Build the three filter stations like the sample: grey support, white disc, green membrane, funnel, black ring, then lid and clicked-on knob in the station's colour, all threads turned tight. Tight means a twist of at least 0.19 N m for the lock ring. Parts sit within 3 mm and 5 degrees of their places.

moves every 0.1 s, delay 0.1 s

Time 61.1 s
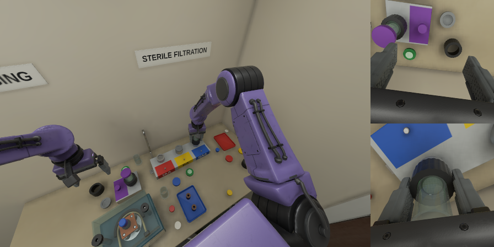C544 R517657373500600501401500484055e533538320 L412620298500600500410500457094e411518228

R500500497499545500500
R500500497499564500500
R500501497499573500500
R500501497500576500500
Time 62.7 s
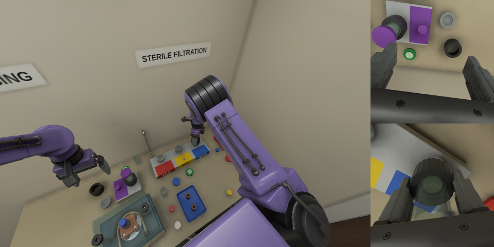C544 R517657373501600500533500594055e512543313 L412620298500600500410500457094e411519228

R499500499500456500509
R500500500500436500500
R500500500500428500500
R500500500500426501500
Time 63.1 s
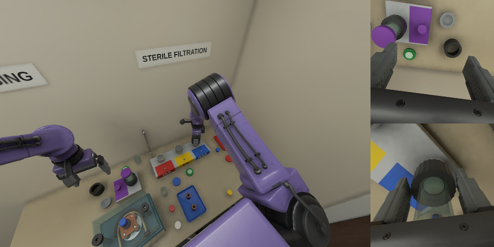C544 R517657372501600500500500600064e515542314 L412620298500600500410500457094e411519228

R500500500500426501500
R500500500500426500500
R500499500500425500500
R499499500500425500500
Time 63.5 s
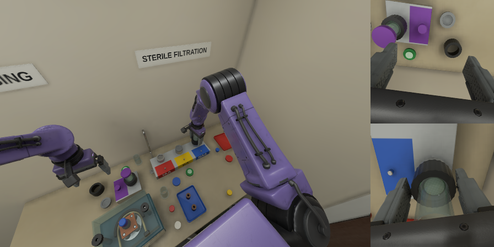C544 R517657372500600501429500571064e523539317 L412620298500600500410500457094e411519228

R499500500500425500500
R500500500500426500500
R500500500500426500500
R500499500500426500500
